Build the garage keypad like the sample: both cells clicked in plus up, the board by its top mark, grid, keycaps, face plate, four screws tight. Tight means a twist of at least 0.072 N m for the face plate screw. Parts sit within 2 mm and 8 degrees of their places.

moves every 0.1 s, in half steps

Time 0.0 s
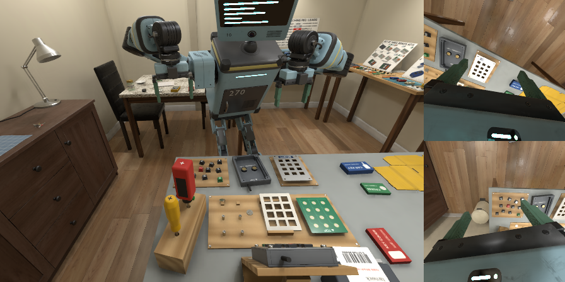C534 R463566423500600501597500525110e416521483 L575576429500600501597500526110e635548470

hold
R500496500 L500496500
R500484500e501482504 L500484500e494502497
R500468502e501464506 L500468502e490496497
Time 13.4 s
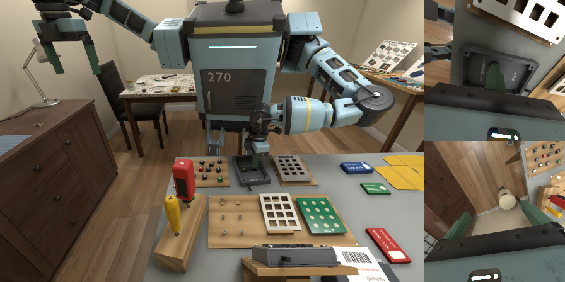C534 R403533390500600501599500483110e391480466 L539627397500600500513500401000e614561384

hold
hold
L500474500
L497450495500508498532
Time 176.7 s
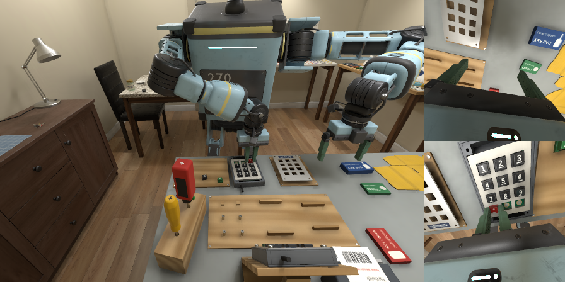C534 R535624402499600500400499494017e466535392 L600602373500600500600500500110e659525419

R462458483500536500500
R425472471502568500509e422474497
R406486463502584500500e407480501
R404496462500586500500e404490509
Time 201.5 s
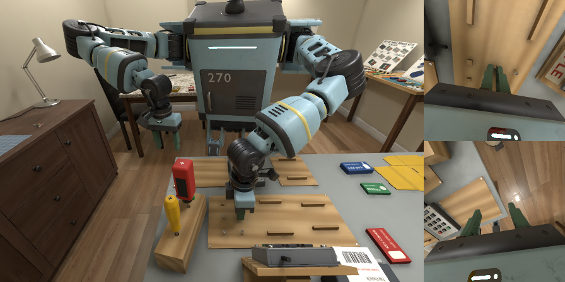C534 R457600390500600500403500523060e395514423 L518628340500600500500500400009e578535371

hold
L500500500500500500497
hold
hold
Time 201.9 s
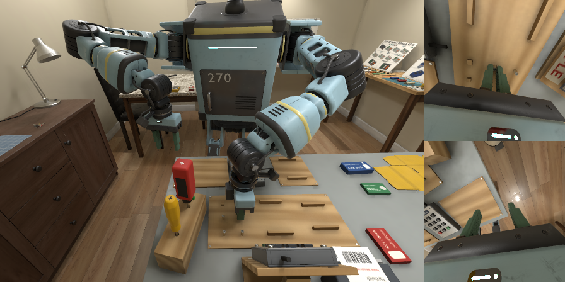C534 R457600390500600500403500523060e395514423 L518628340500600500500500400008e578535371

L500476500
L503454505
L520448529e535450497
L536458560e553446499
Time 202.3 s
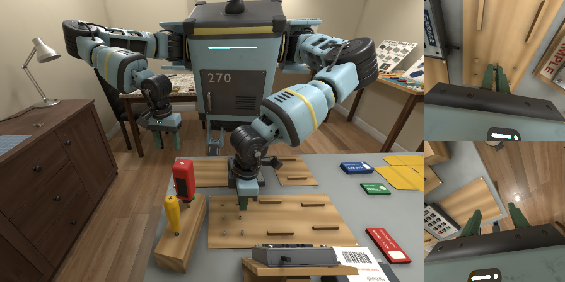C534 R457600390500600500403500523060e395514423 L521619345500600500500500400008e582528370

L548476577e562454503
L555492584e562466507
L556500589e557476508
L555500586e553480511
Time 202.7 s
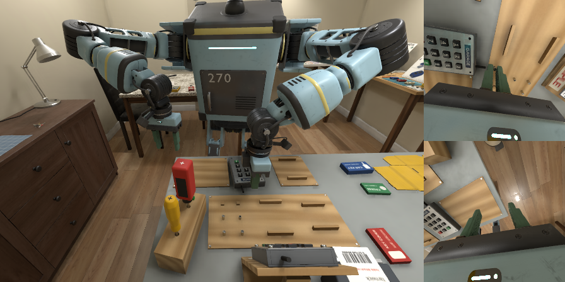C534 R457600390500600500403500523060e395514423 L532617363500600499500499400008e596520371

L553504584e557500512
L547502571e557514512
L534518549e535524507
L515526524
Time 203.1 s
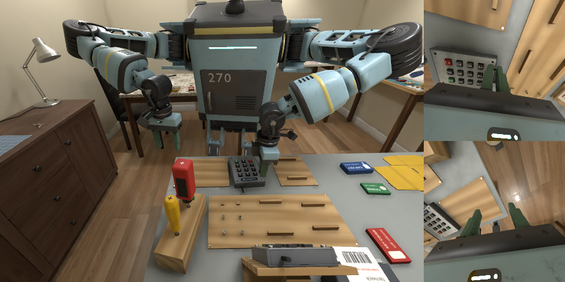C534 R458600390500600500403500523060e395514423 L541619376500600499500499400008e606522374

L505520509
L501510504
L500502500
hold
hold
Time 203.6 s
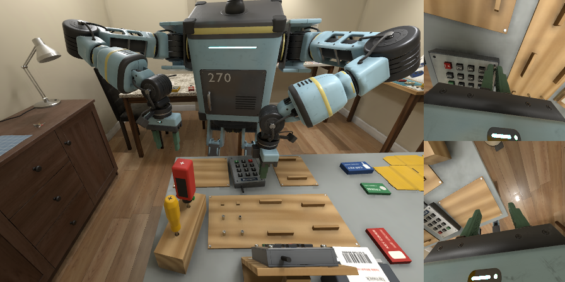C534 R457600390500600500403500523060e395514423 L541621376500600500500500400008e606524374

L500504500
L500506500
L500508500
L500506500
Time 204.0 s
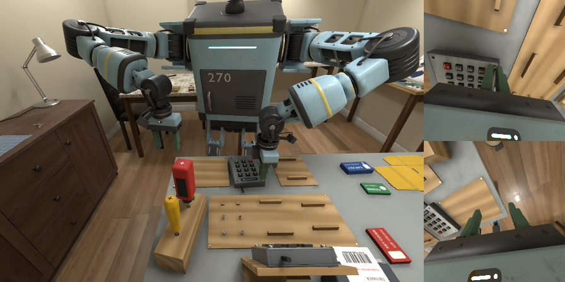C534 R457600390500600500403500523060e395514423 L541622376500600500500500400008e606525374

L500506500
hold
L500504500
L500504500
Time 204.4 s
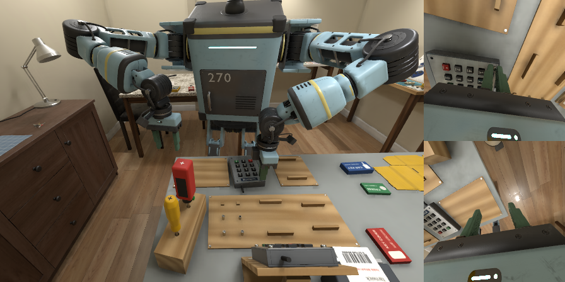C534 R457600390500600500403500523060e395514423 L541623376500600500500500400008e606525373

L500506500
L500508500
hold
hold
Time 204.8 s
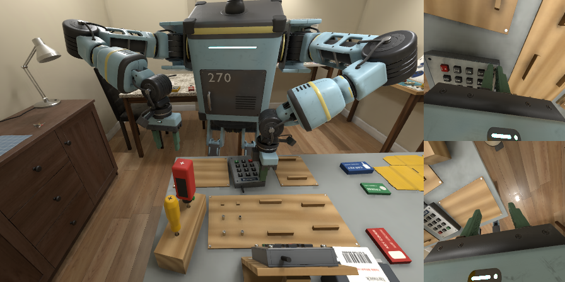C534 R457600390500600500403500523060e395514423 L541624376500600500500500400008e606526373

hold
L500502500500500500506
hold
hold
hold
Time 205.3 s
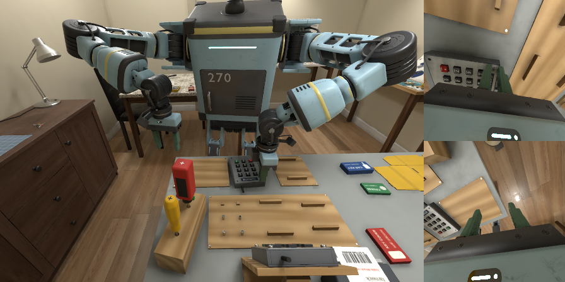C534 R457600390500600500403500523060e395514423 L541625376500600500500500400014e606526373

L500496498
L500492500
L500482500
L500466500
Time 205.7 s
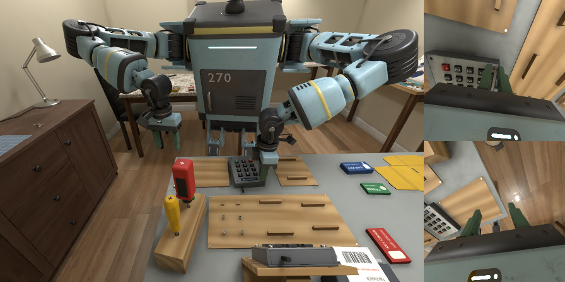C534 R457600390500600500403500523060e395514423 L541623376500600500500500400014e606525374

L480464481500492500500
L451478449500478500500e457490490
L429492428502470500507e433504485
L424498425500470500500
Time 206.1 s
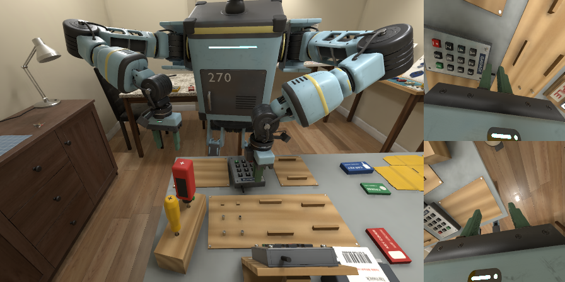C534 R457600390500600500403500523060e395514423 L532617367500600500514500401014e599523372

L427500427500470500500
L429498428500470500500
L431500430500470500500
L431500430498470500500
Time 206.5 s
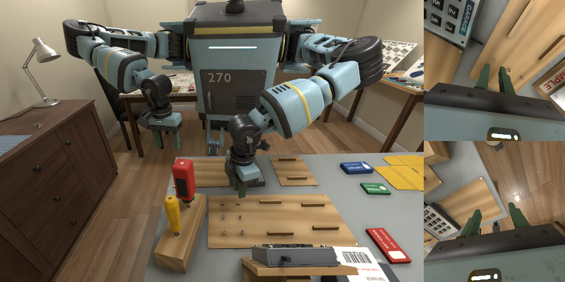C534 R457600390500600500403500523060e395514423 L517617352501600501536501407021e583528370

L440506437498474502500e427522504
L454516453498480502500
L470528470498488500500
L486536484
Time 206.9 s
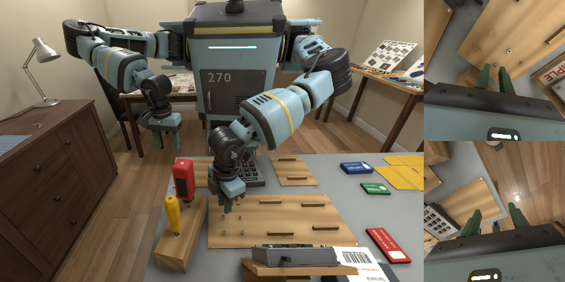C534 R457600390500600500403500523060e395514423 L506621341500600501550500413021e569534372

L497530494498498500500
hold
hold
L500500500
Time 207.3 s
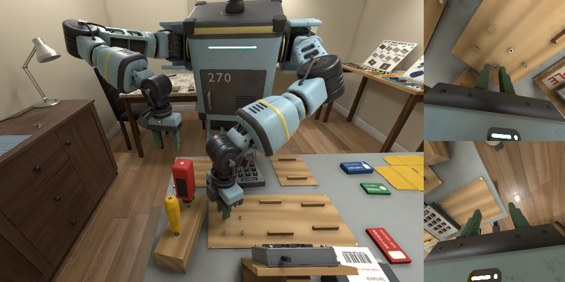C534 R457600390500600500403500523060e395514423 L505624340501600500550500414021e568537372

hold
L500504500500500500494
L498508500
L498514500
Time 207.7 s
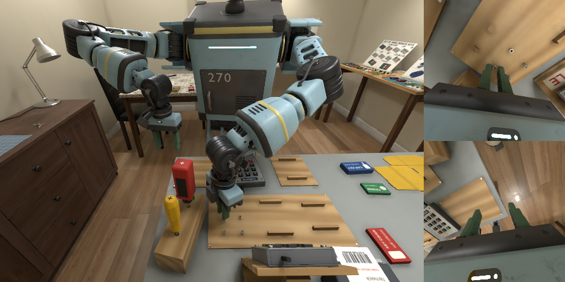C534 R457600390500600500403500523060e395514423 L505626340500600500550500414015e568538373

L500516498
L502512498
hold
hold
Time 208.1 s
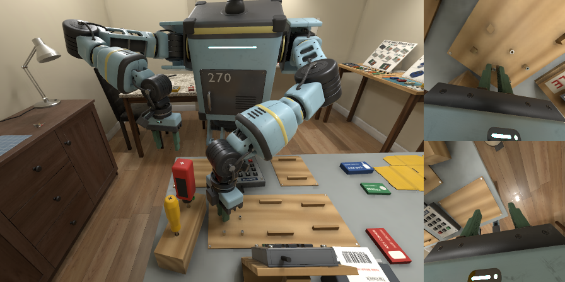C534 R457600390500600500403500523060e395514423 L505628340500600500550500414015e567539373

L500500500500500500493
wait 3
L500500500
hold
hold
L500474500
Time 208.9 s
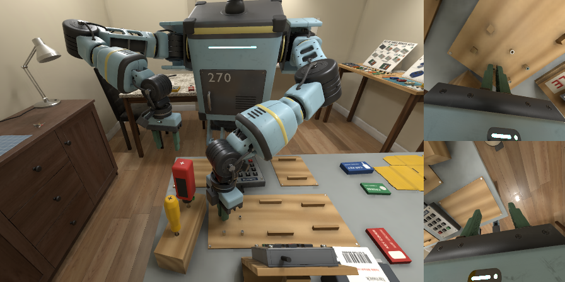C534 R457600390500600500403500523060e395514423 L505628340500600500550500414008e567539373

L501450506
L515446540e540446487
L531462579502500500500e558444488
L541480599e564454493
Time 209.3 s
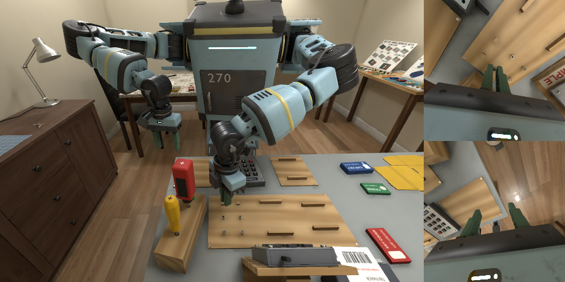C534 R457600390500600500403500523060e395514423 L509618349500600500550500414008e575530371

L542492603e555466498
L542502603e544476500
L538504592e534482501
L525516566e518496500
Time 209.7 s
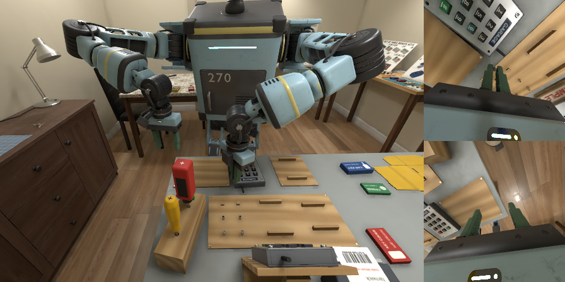C534 R457600390500600500403500523060e395514423 L518617370500600499551500414008e585524370

L515526538502500500500
L506520515
L501512504
hold
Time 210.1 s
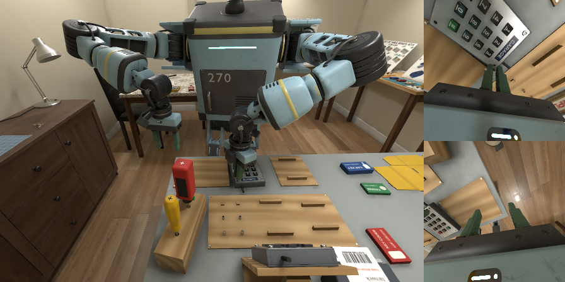C534 R457600390500600500403500523060e395514423 L520621375500600500551500414008e586526370

L500500500
hold
hold
L500504498
L500508500
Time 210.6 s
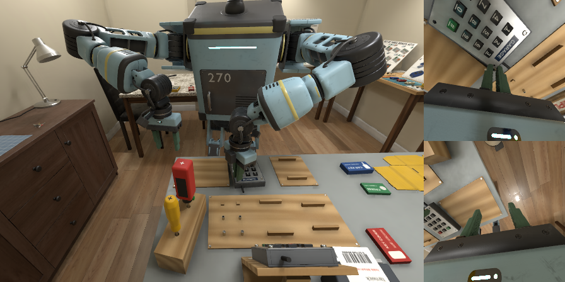C534 R457600390500600500403500523060e395514423 L520622375500600500551500414008e586526370

L500508500
L500506500
L500506500
L500506500
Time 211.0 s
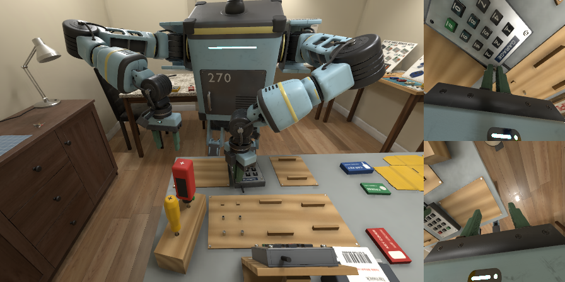C534 R457600390500600500403500523060e395514423 L520623375500600500551500414008e585527370

L500506500
hold
L500506502
L500506500
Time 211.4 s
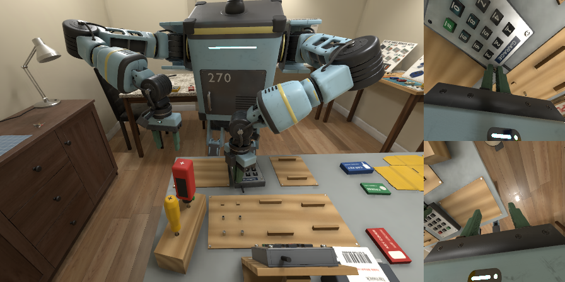C534 R457600390500600500403500523060e395514423 L520624375500600500550500414008e585528370

L500504500
hold
hold
L500502500500500500506
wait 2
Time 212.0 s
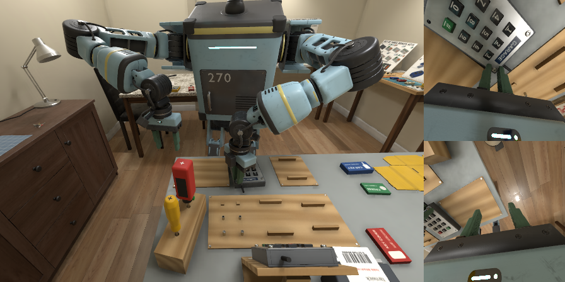C534 R457600390500600500403500523060e395514423 L520625375500600500550500414014e585528370

hold
L500496500
L500492500
L500480500
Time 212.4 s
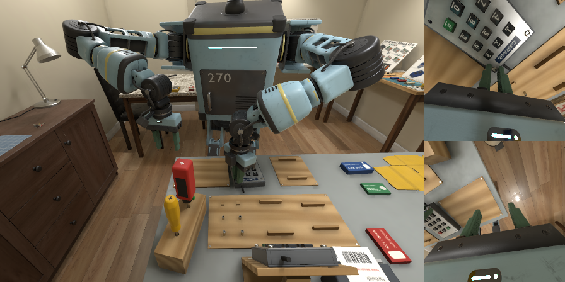C534 R457600390500600500403500523060e395514423 L520624375500600500551500414014e585528370

L500464500
L490462468500510500500
L474478414500528500500e482494500
L464494380500538500507e464512499
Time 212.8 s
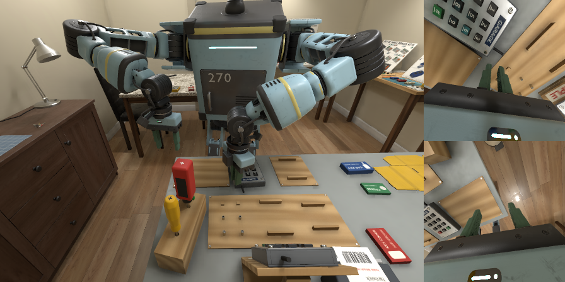C534 R458600390500600500403500523060e395514423 L516618363500600500539500408014e584525370

L464500378498538500500e458526500
L467500386498536500500e453532502
L468500393498536500500e443536506
L471504401498532500500e436538509
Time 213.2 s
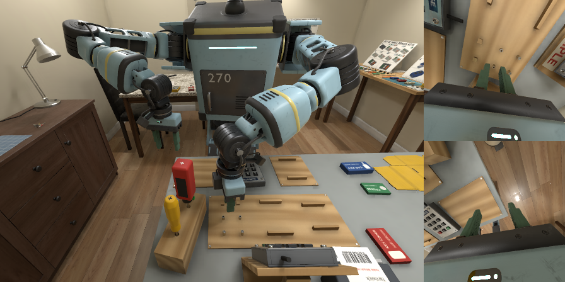C534 R457600390500600500403500523060e395514423 L509617339500600500512500401021e574531371

L475512416498526500500e433540515
L482528441498520500500
L491534466498510500500
L498534488498504500500
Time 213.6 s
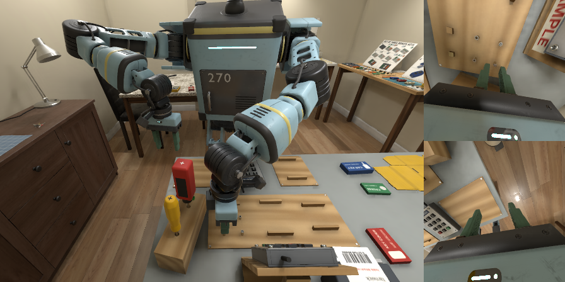C534 R457600390500600500403500523060e395514423 L506623328500600501501501400021e561540374

L499520496
hold
hold
L500502502
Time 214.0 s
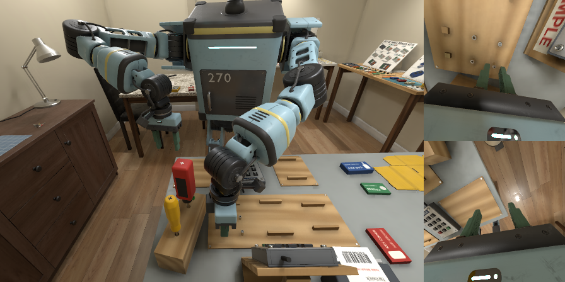C534 R457600390500600500403500523060e395514423 L505625328500600500500500400021e560542375

L500504500500500500494
L500508500
L500514502
L500514500
